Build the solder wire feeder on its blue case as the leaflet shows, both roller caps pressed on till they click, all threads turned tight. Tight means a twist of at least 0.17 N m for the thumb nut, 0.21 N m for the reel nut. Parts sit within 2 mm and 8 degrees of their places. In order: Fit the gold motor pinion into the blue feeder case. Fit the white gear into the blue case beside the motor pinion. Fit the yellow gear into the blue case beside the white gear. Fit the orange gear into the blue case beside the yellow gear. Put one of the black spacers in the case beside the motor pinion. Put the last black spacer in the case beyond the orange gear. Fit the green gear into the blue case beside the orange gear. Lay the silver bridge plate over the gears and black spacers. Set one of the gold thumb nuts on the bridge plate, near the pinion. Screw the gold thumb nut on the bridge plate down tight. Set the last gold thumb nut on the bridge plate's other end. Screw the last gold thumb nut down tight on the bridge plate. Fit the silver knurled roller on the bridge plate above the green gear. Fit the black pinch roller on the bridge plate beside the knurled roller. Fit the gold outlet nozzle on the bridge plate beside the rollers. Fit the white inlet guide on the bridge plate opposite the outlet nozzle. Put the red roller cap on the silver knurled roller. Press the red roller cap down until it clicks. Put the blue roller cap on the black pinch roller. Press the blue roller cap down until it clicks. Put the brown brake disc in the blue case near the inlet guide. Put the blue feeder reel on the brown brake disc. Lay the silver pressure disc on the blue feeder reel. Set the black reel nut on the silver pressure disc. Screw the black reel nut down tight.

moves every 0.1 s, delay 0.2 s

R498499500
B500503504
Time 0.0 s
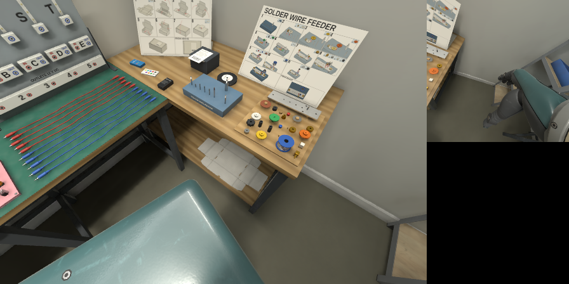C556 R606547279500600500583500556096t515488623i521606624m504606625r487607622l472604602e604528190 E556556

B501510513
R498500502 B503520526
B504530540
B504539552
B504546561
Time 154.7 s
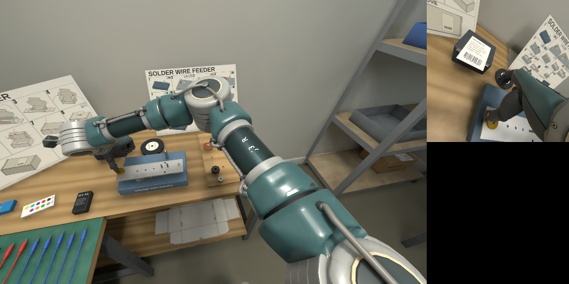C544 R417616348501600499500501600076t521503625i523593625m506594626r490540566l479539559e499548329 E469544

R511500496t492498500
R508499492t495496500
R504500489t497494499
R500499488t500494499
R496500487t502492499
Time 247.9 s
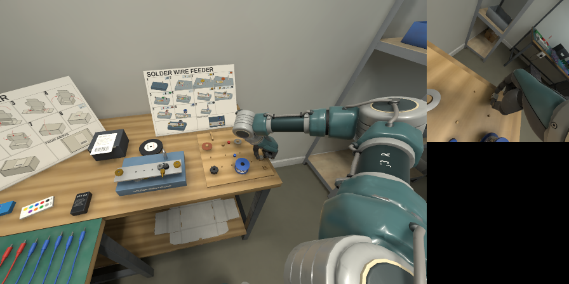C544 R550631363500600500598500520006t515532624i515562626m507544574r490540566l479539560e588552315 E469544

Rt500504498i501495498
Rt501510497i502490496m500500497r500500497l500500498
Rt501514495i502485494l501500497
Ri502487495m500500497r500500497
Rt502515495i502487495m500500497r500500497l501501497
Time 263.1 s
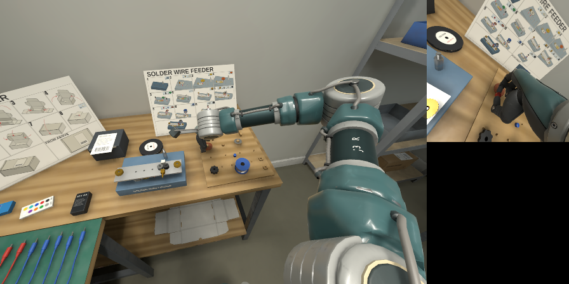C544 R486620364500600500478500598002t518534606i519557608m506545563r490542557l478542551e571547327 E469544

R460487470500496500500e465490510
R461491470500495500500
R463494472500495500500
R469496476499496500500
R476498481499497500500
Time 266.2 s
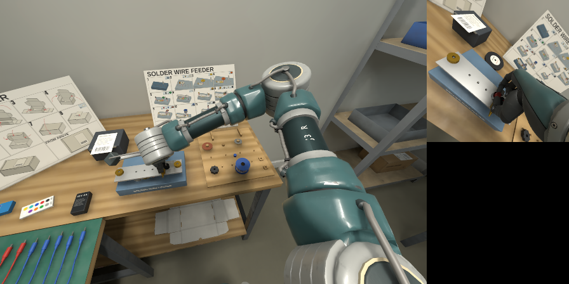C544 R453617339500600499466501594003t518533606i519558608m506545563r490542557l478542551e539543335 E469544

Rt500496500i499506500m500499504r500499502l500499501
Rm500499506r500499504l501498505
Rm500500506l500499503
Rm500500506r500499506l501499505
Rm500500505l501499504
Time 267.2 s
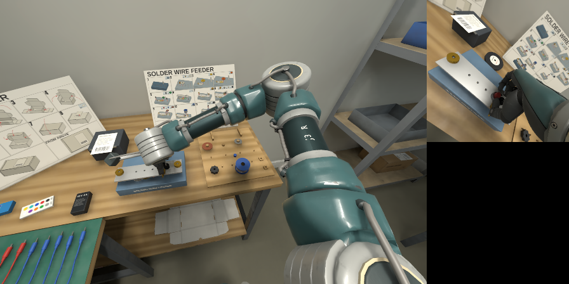C544 R453616339500600500466500594012t518528606i518566608m506544574r490540565l479539559e539543335 E469544

R505497487
R504499489
R503500493
hold
R500500498
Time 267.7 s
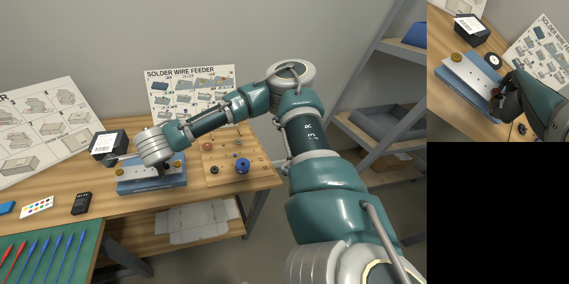C544 R455613335500600500466500594012t518528606i518566608m506544574r490540566l479539559e541542335 E469544

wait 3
R499501498
R499503498
R500504499
R500503499
R501503499e501499500
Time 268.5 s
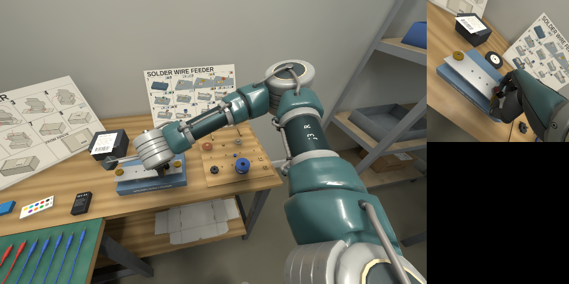C544 R455614334500600500466500594012t518528606i518566608m506544574r490540566l479539559e540542335 E469544

R501505499
R501506498
R501506498i499501502
hold
Ri499501503
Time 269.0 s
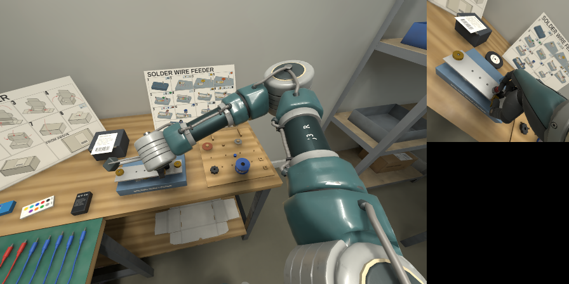C544 R455615335499600501466499594011t518528606i518565606m506544574r490540566l479539559e540542335 E469544

R501505498
hold
R502501498i499503503
R503492499
R511487503499503499500i499503503
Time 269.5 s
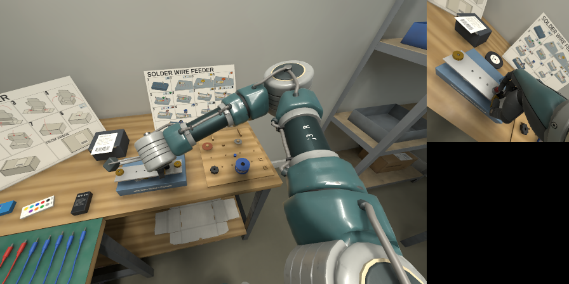C544 R455615335499600501466499594011t518528606i518565607m506544574r490540566l479539559e540543335 E469544

R526491510499509500500i500501500
R539500517500514500500i500499498e533502495
R545507521500517500500e534503493
R546511522500518500500i500499499e535507492
R547514521500518500500e536511491
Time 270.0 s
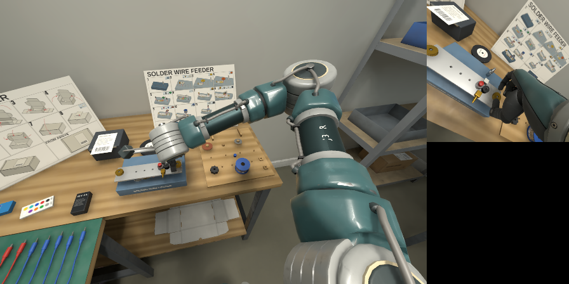C544 R468613341499600500480500598012t518528606i517567608m506544574r490540566l479539559e550542333 E469544

R547515521500518499500e534511490
R547516521500517499500e532511488
R546516522501517500500e531512487
R547516522501517500500e527509487
R546516521500517499500e525509487
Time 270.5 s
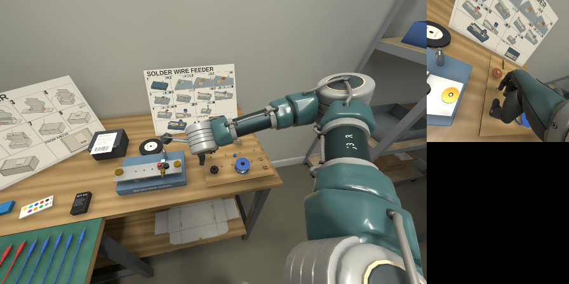C544 R493620352499600500513501599012t518528606i517566608m506544574r490540566l479539559e568546328 E469544

R544515520500517499500e523510487
R540514519500516500500e520509488
R534511516501513500500e513506491
R526508511501509499500e511502493
R517505507500506499500
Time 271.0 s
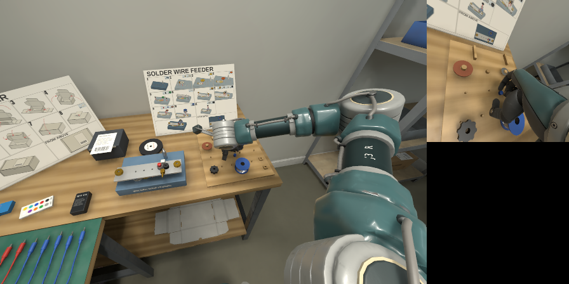C544 R516629364499600500542501591012t518528606i517566608m506544574r490540566l479539559e581551321 E469544

R510503503500504500500
hold
hold
R499499499
hold
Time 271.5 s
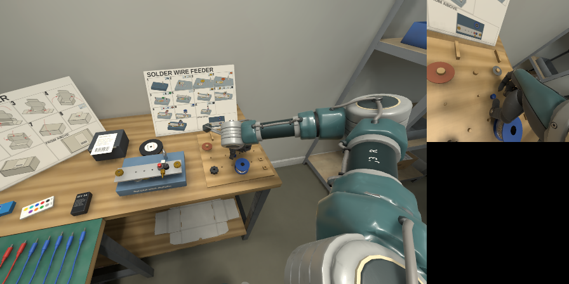C544 R523632367499600500550500587012t518528606i517566608m506544574r490540566l479539559e584553319 E469544

R500503499
R500510499
R500514499
R499513500
R499508499
hold
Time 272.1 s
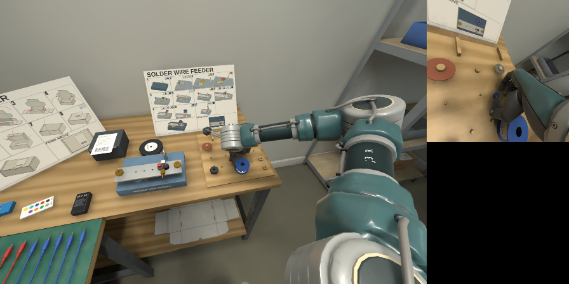C544 R523636367500600500550500587012t518528606i517566608m506544574r490540566l479539559e583554319 E469544

R500500498
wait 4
R500500499
hold
hold
R500500499t500505500i501495500
hold
hold
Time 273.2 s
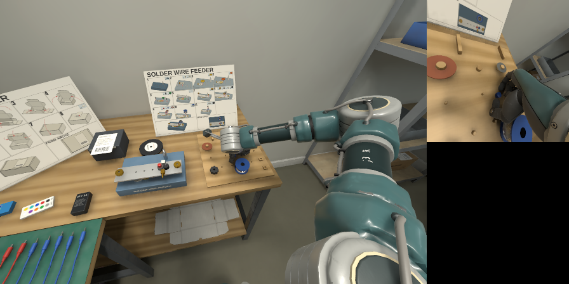C544 R523638367500600500550500587012t518528606i517566607m506544574r490540566l479539559e582554320 E469544

Ri500496501
Ri500496501
Rt499502500i500496500
Rt500503500i501495500
Rt500500499i500499499
Rt501502498i501497498m500500498r500500498l500500499
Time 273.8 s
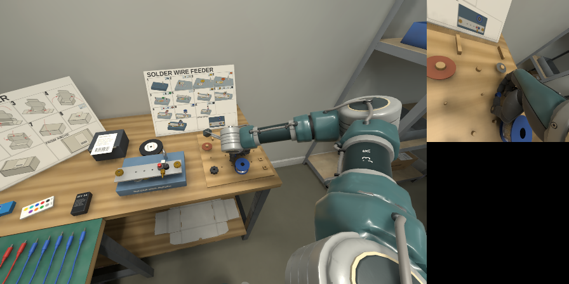C544 R523638367500600500550500587003t518533606i518559608m506544574r490540566l479539559e582554320 E469544

Rt501505497i501496497m500500497r500500497l500500497
Rm500500497l501500497
Ri500495499m500500497r500500497
R499496498m500500497r500500497l501501498
R497487498m500500497l500500498
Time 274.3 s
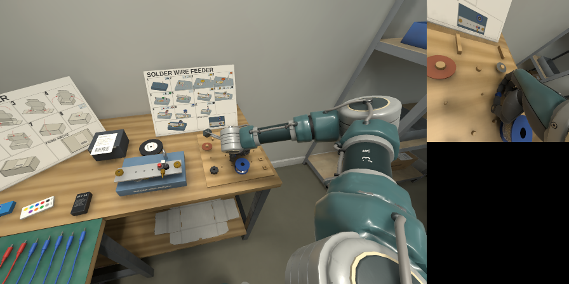C544 R523638367500600500550500587002t518534605i519558607m506544571r490540563l479539557e582554320 E469544

R489480495m500500497r500500497l500500498
R475478488
R463480483500499499500i501495497m500500497r500501497l500501498e477490515
R457482481500498499500e469489518
R454482480e466491518
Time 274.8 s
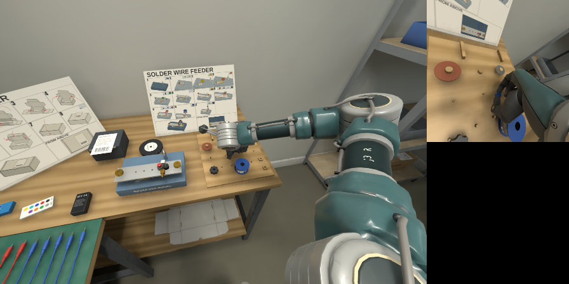C544 R518631365499600500550500587001t518534606i518558608m507544567r491540559l479540554e580553321 E469544

R454482479500498500500m500501498r499501499l500501499e462491517
R454482479500498500500e462491515
R454483480500498500500e459491513
R454483480r500502499l500501499e458492511
R454483479500498500500e458492509
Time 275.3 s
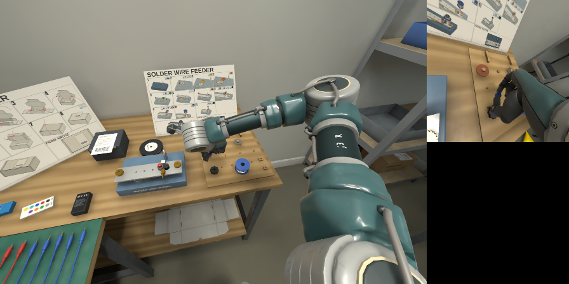C544 R494622355500600500547500588002t518534606i518558608m507545563r490541557l478541552e561547331 E469544

R455486479e456493506
R456490480500498500500
R459493481
R467495484
R475498488500499501500
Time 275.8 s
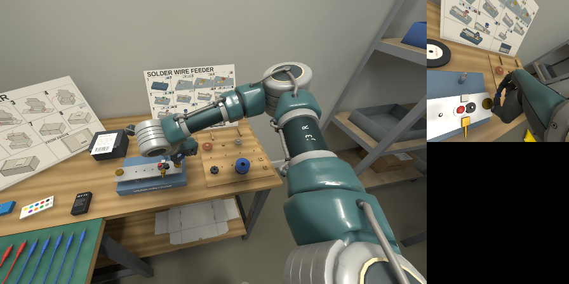C544 R470614345500600501544499590002t518534606i518558608m507545563r490543556l478542551e537543335 E469544

R485502493
R492503496500499500500
R497502498
hold
hold
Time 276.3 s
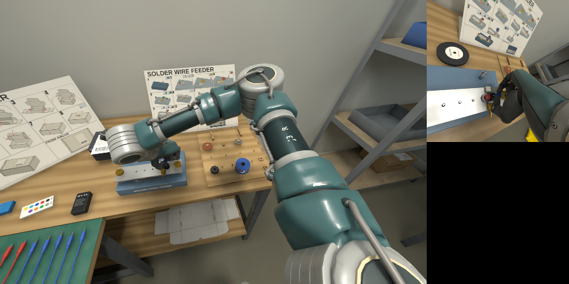C544 R459614340500600500543500590002t518534606i518558608m507545563r490543556l478542551e525544335 E469544

hold
R500501499
R500503499
R500504500
R500504499
R500503499
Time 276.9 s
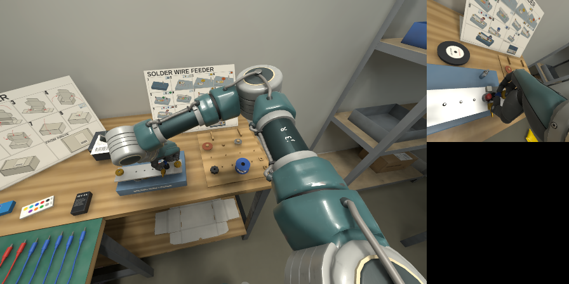C544 R459615340500600500542500591002t518534606i518558608m507545563r490543556l478542551e525545335 E469544

R500502498
R500502499
R500503499e500499500
hold
R499501498
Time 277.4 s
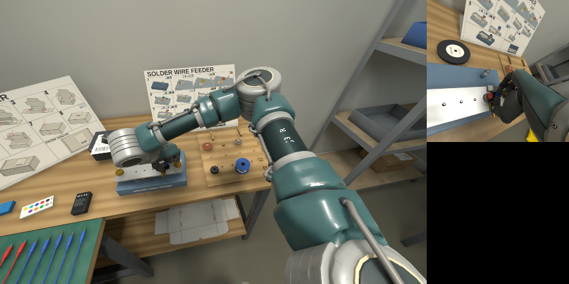C544 R459617340500600500542500591002t518534606i518558608m507545563r490543556l478542551e525546335 E469544

hold
R500500499
R500500499
hold
Rt500503499i501496498
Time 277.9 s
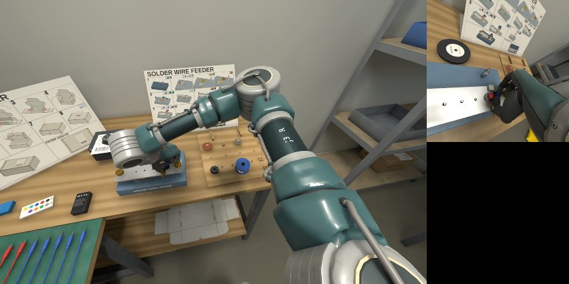C544 R459617340500600500542500591002t518534606i518558608m507545563r490543556l478542551e525546335 E469544

Rt500501499i500498499
Rt500499500i500501500
hold
Rt500498500i500502500
Rt500497501i500502500
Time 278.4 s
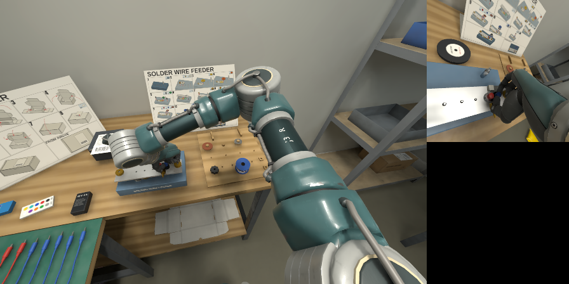C544 R459617340500600500542500591003t518533606i518559608m507545563r490543556l478542551e525546335 E469544

Rt500494501i499506500m500500501r500499501l500499501
Rt499496500m500499505r500498504l500498503
Rm500498507l501498506
Rm500499507r500499506l500499503
Rm500500506r500499505l501498503
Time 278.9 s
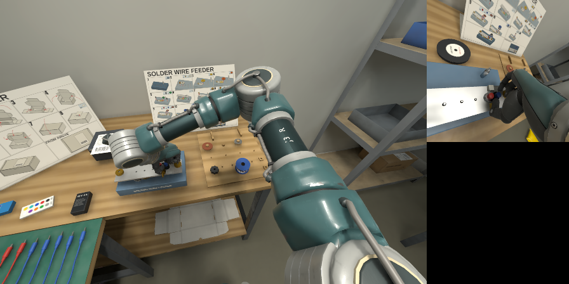C544 R459617340500600500542500591012t518528606i517565608m507544566r490541558l478541553e525546335 E469544

Rr500499504l501499503
R499498498r500500502
R498492496r500500502
R497486492m500500501l500500501
R496490488l500500501
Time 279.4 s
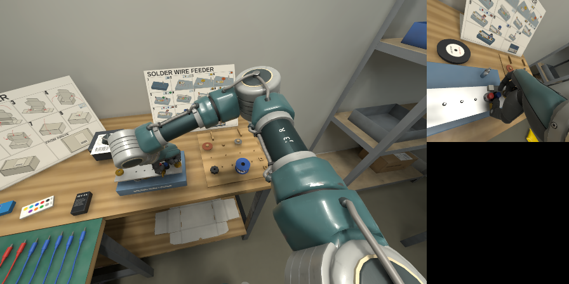C544 R458617340500600500542500591012t517528606i517565608m507543573r490540565l479539558e525546335 E469544

R495497487
R496501490
hold
hold
hold
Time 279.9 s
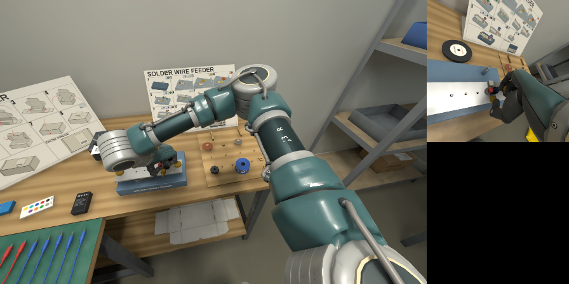C544 R457614335500600500542500591012t517528606i517565608m507543574r490540566l479539559e522544335 E469544

R500500499
R500501500
R500502500
R500503499
R500504499
R500504498
R500505498i500501501
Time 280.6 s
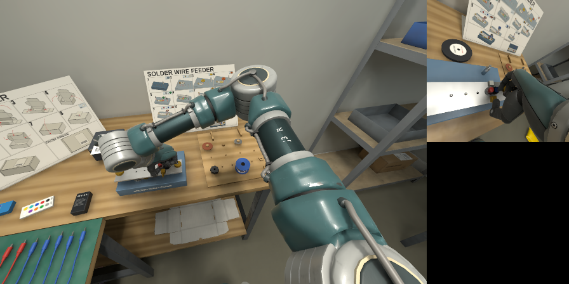C544 R457615336500600500542500591011t517528606i518565607m507543574r490540566l479539559e522545335 E469544

R500506498
R500506498
hold
R499505498i499502503
hold
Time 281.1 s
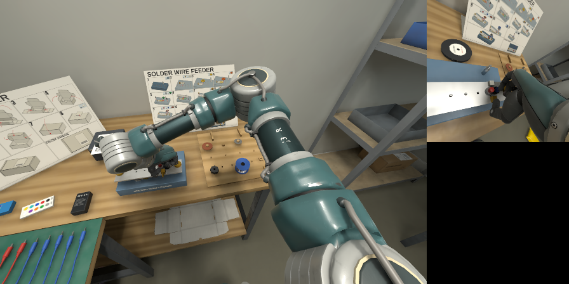C544 R457615336500600501543499590011t517528606i518565606m507543574r490540566l479539559e522546335 E469544

Ri499502504
R500501498t499494501i498509504
R500492498t499489502i497517503e502490499
R506486505499501500500t497488506i496525507e508479498
R516485518499503500500t498489505e520480499
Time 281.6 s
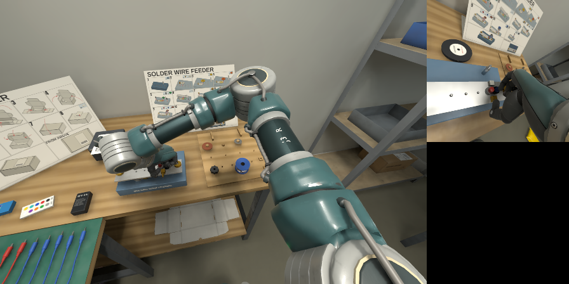C544 R457615336500600501542499591016t517524607i517567607m507543574r490540566l479539559e522545335 E469544

R526491529500505500500i500503503e530491501
R531499535500507500500t499497501i501495500e532498501
R532505538500507500500t500499500i501494499
R532511537500506500500i500497500
R531517535501506500500
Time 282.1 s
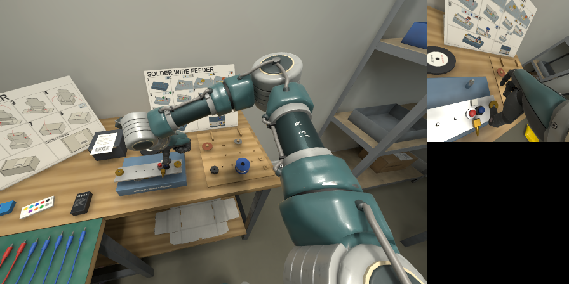C544 R468611349500600500550500587038t514511612i515584614m507543574r490540566l479539559e533539334 E469544

R530521534501506500500
R529522533500506500500
R528521532500506500500
R525519528501505500500
R520516523501504500500
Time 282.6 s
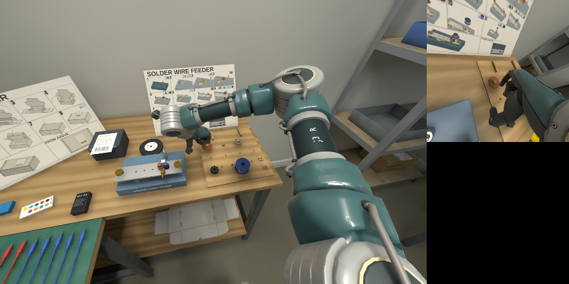C544 R485621368500600499559501581037t515511612i515582614m507543574r490540566l479539559e546545334 E469544

R515512517501504500500
R510508511
R506505506
hold
hold
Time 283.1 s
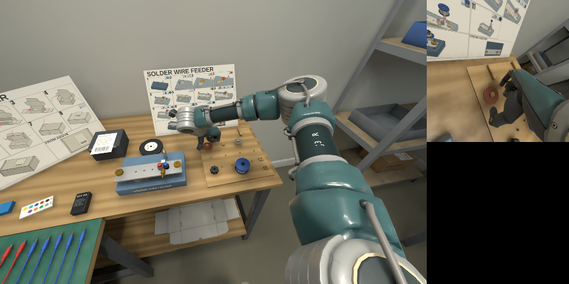C544 R493629378500600500564500577037t515511612i515582614m507543574r490540566l479539559e551550334 E469544

hold
hold
hold
R499498499
hold
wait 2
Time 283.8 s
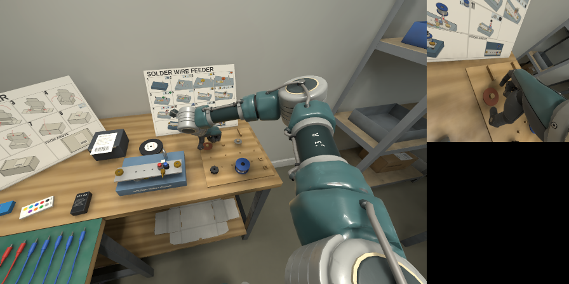C544 R494628379500600500564500577037t515511612i515582614m507543574r490540566l479539559e551550334 E469544

R499507499500501500500
R499515500
R500515500
R500511499e496504501
Re496501501
hold
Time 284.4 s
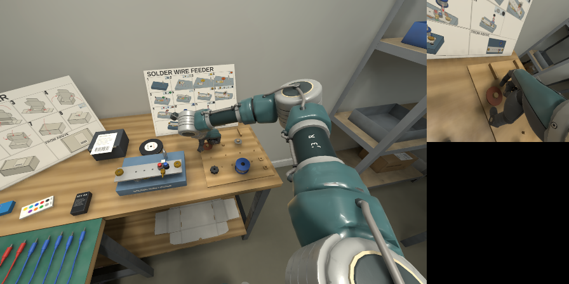C544 R494633379500600500565500576037t515511612i515582614m507543574r490540566l479539559e550553334 E469544

hold
hold
Rt501506495i501495494
hold
Rt501504496i501496496
Rt501504498i501496499
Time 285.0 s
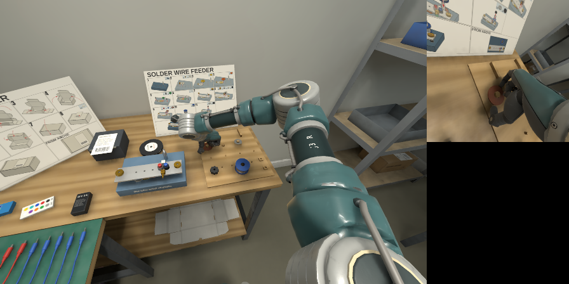C544 R493635379500600500565500576032t515515609i515579610m507543574r490540566l479539559e549553334 E469544

Rt501505499i501495500
Rt501505500i501495500
Rt500499500i500499500
R500500499t499502499i500496498m500500499r500500499l500500499
Rt500505498i501494497m500500497r500500497l500500498
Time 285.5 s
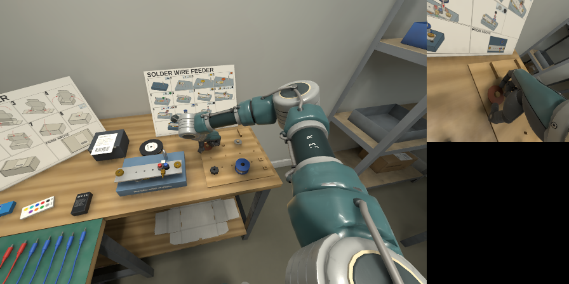C544 R493635379500600500565500576025t517519607i517575609m507543574r490540566l479539559e549553334 E469544

Rt500507498i501494497l501500497
Ri501493498m500500497r500500497
Rm500500497r500500497l501501497
R500497498m500500497r500500497
R500493498
R499489499m500500497r500500497l500500498
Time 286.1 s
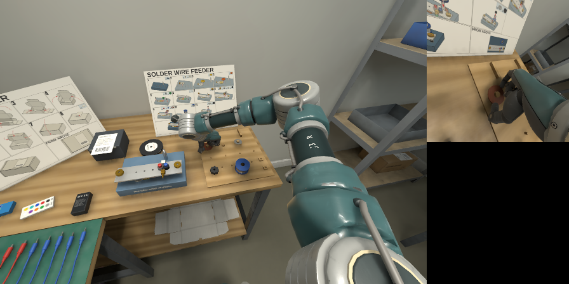C544 R493635379500600500565500576025t517519607i516575608m507544570r490540562l479539556e549553334 E469544

R499486499
R493482495m500500497l500500498
R483479489500502500500m500500497r499501498l500501498
R471477483500504499500e477491503
R462476478500505499500e468488503
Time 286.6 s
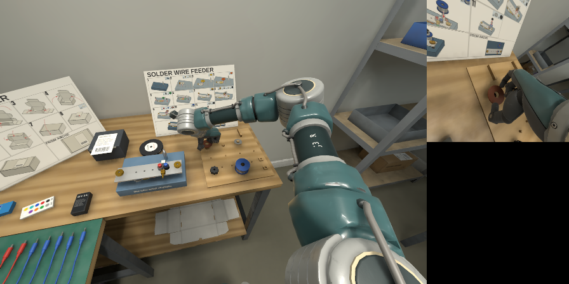C544 R492629378500600500565500576025t517519607i516575608m507544566r491540558l479540553e550551334 E469544

R458476475500505500500m500501499r500502499l500501499e465489502
R457477474500505500500e462493501
R458479475500505500500e461494499
R459483475500505500500e460495497
R462488477500505500500e463499496
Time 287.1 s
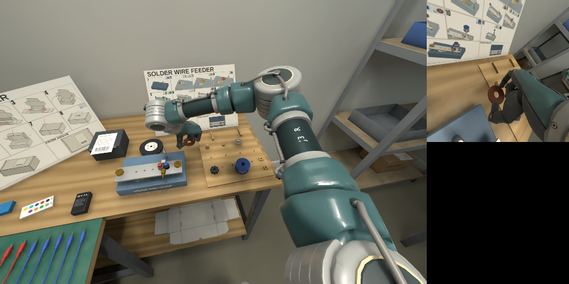C544 R473617368500600500571500571026t517519607i516575608m507544563r490542556l478542551e534545335 E469544

R468494481500504500500e466494494
R476499485500503500500e471491493
R485501490
R492502494
hold
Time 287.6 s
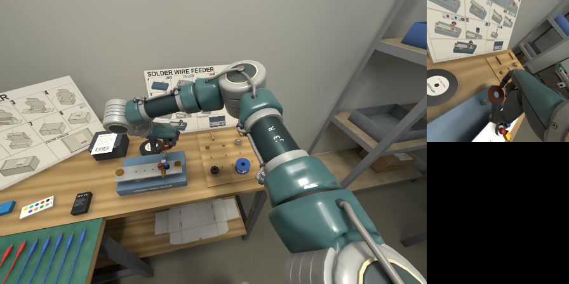C544 R455612358500600500576499565026t517519607i516575608m507545563r490542556l478542550e515541333 E469544

hold
hold
R499501499
R499502499
R499504499
R499504499
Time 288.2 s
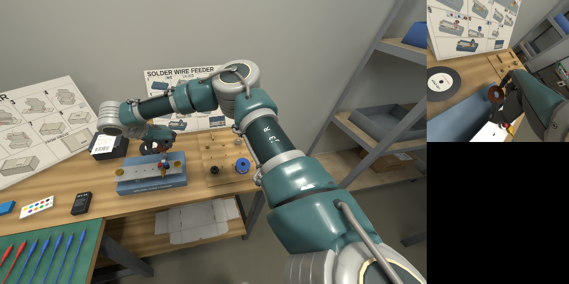C544 R453613356500600500576500564026t517519607i516575608m507545563r490542556l478542550e513542333 E469544

R500504498
R500502498
R500502499
R500502499
R500503499
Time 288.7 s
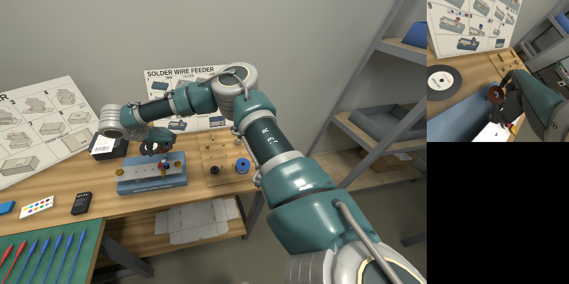C544 R453615356500600500576500564026t517519607i516575608m507545563r490542556l478542550e512543333 E469544

R500504499
R500505499
R499505498
R499505498
R500505499
